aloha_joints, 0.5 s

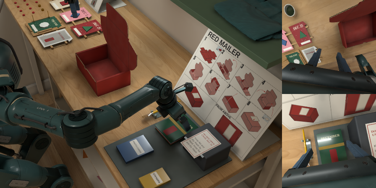R joints 114 64 -120 81 -84 59 -165, 574 -446 71, 41 1 -91, 2 -100 0, 110. L joints 121 38 -98 89 -69 98 -162, 483 187 228, 8 -1 -100, -55 -83 -4, 50. Torso joints 266. Base. Camera 16 -1075 965, 39 61 -68, 84 -54 0
[2.104, 0.671, -1.711, 1.561, -1.212, 1.716, -2.832, 0.46, 1.981, 1.111, -2.099, 1.409, -1.471, 1.035, -2.888, 1.00, 0.266, 0.000, 0.000, 0.000]

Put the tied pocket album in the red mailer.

[2.104, 0.672, -1.711, 1.561, -1.213, 1.715, -2.832, 0.46, 1.877, 1.119, -2.109, 1.402, -1.497, 0.924, -2.888, 1.00, 0.266, 0.000, 0.000, 0.000]
